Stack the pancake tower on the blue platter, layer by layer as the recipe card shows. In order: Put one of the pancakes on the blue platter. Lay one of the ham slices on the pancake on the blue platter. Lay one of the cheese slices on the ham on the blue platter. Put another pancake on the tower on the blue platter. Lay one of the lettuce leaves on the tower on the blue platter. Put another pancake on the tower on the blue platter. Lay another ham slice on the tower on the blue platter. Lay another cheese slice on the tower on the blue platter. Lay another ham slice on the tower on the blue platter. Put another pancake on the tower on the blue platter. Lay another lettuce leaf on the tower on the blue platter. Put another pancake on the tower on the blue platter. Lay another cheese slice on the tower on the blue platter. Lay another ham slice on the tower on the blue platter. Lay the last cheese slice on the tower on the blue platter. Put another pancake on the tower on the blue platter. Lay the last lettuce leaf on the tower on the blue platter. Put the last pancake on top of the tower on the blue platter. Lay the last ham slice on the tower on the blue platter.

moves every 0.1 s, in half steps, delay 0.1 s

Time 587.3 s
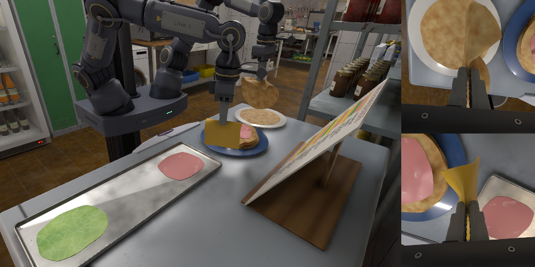C528 R522572403500600500485500401004e447501416 L558558471500600500440500420003e510481531

R544524591500494497500
R528530595
R516536596
R508538585500500500500
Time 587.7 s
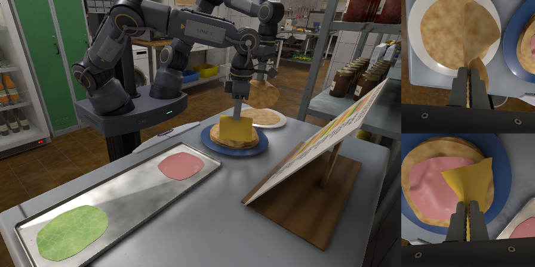C528 R531578423500600500490500401004e455503422 L558558471500600500440500420003e510481531

R504538565
R501540533
R498542504
R496532491
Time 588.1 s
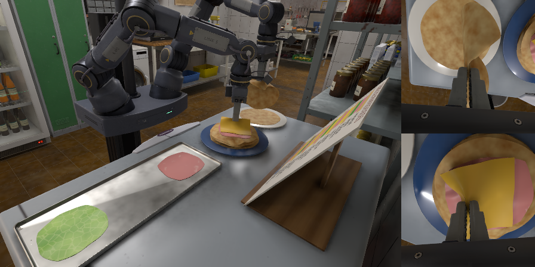C528 R533586435500600500490500401004e458504425 L558558471500600500440500420003e510481531

R496522491
R495512493
hold
hold
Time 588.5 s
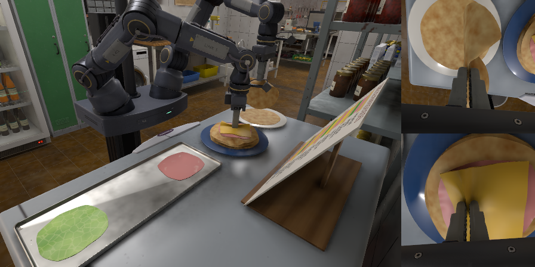C528 R533591433500600500490500401004e459506424 L558558471500600500440500420003e510481531

hold
hold
hold
R496502498498500501523
